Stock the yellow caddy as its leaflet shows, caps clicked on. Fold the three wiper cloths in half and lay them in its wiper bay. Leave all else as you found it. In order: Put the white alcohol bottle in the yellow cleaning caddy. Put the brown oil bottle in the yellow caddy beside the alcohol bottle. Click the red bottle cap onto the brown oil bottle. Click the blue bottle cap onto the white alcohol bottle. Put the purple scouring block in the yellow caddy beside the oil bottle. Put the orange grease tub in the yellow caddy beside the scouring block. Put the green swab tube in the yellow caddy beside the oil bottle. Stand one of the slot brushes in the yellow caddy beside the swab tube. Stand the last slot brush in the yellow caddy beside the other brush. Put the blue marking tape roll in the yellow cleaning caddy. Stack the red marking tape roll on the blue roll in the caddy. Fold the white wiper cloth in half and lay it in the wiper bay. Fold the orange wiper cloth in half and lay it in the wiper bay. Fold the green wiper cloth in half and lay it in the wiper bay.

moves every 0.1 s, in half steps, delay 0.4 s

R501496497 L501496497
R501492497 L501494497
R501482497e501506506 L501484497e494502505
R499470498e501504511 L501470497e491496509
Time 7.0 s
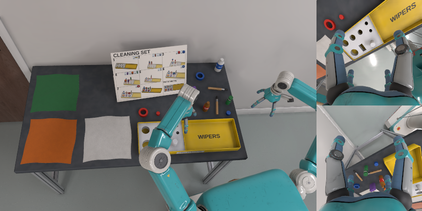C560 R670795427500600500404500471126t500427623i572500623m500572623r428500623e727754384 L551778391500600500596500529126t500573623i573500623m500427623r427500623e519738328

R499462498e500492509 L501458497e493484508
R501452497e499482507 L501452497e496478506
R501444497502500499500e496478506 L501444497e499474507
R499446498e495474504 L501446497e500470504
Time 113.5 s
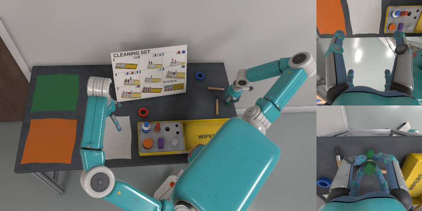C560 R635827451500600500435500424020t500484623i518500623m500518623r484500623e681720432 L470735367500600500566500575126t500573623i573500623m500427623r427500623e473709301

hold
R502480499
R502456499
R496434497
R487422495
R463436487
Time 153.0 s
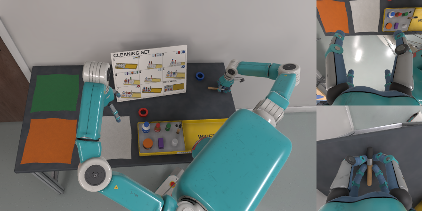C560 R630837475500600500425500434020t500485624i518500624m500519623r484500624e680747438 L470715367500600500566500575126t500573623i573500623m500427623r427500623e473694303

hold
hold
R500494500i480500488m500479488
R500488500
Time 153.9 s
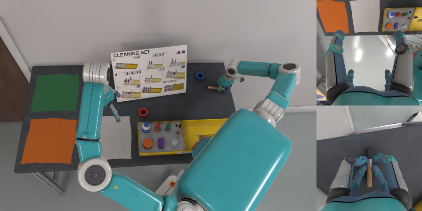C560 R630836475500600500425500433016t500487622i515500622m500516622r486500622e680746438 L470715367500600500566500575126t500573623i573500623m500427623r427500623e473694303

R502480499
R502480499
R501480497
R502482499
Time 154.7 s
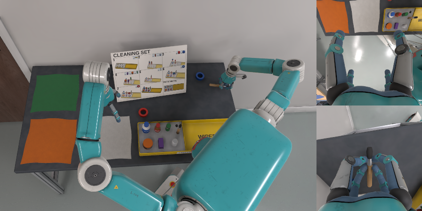C560 R630828475500600500425500433016t500487622i515500622m500516622r486500622e682740438 L470715367500600500566500575126t500573623i573500623m500427623r427500623e473694303

R499490498504494498500
R496480500510488497500
R491472500518484496500
R488466499522480494500
R488464499522478494500
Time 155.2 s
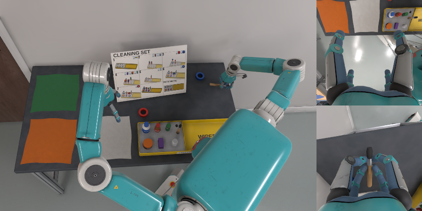C560 R630827475500600500425500433016t500487622i515500622m500516622r486500622e682739439 L470715367500600500566500575126t500573623i573500623m500427623r427500623e473694303

R488466499522478494500
R486470498522476494500
R483476497522476494500
R483486497522476494500
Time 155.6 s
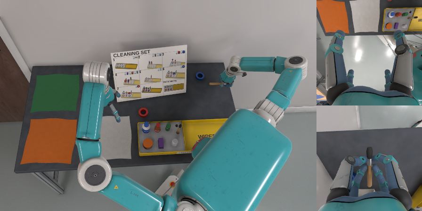C560 R628822476503599512434511426016t500487622i515500622m500516622r486500622e682733439 L470715367500600500566500575126t500573623i573500623m500427623r427500623e473694303

R483492497522474496500
R480496496521474497500
R480498494521476497500
R477498493521476497500
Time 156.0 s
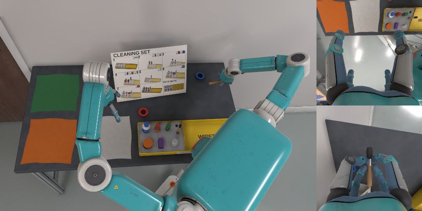C560 R625816476504596529449527418016t500487622i515500622m500516622r486500622e682729439 L470715367500600500566500575126t500573623i573500623m500427623r427500623e473694303

R477498493521474497500
R474498492520474499500
R471498492520474499500
R472498489520474499500
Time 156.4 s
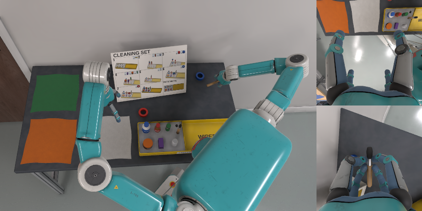C560 R620815475500590544467542416016t500487622i515500622m500516622r486500622e682732439 L470715367500600500566500575126t500573623i573500623m500427623r427500623e473694303

R471498490520474499500
R472498487520472499500
R472496487520472499500
R471494485520474499500
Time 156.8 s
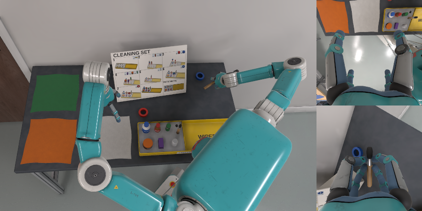C560 R614815474492582557484555418016t500487622i515500622m500516622r486500622e682737439 L470715367500600500566500575126t500573623i573500623m500427623r427500623e473694303

R467492483518474500500
R466492481519474502500
R468490480519472502500
R468490480518472500500
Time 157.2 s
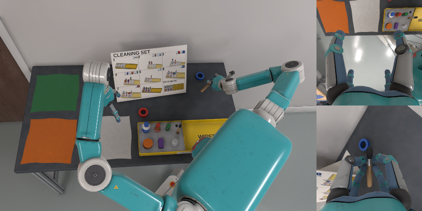C560 R607815472480573565501567426016t500487622i515500622m500516622r486500622e682742438 L470715367500600500566500575126t500573623i573500623m500427623r427500623e473694303

R468490480518474500500
R467488478519474502500
R468486475519472502500
R469486473519472502500
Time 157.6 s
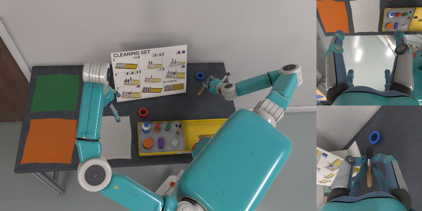C560 R599813468466563570515577438016t500487622i515500622m500516622r486500622e682747437 L470715367500600500566500575126t500573623i573500623m500427623r427500623e473694303

R468486471519472502500
R468484471520474504500
R468484471520474504500i481500489m500478487r520500488
R470486470517472503500
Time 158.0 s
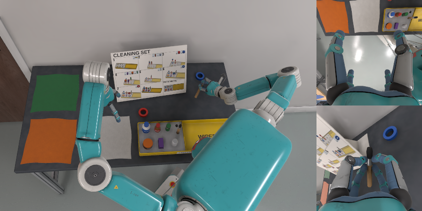C560 R592811464451553569526585453016t500487622i515500622m500516622r486500622e682750436 L470715367500600500566500575126t500573623i573500623m500427623r427500623e473694303

R470486470517472503500
R471486467520474504500
R472488465520474504500
R473488462520472504500
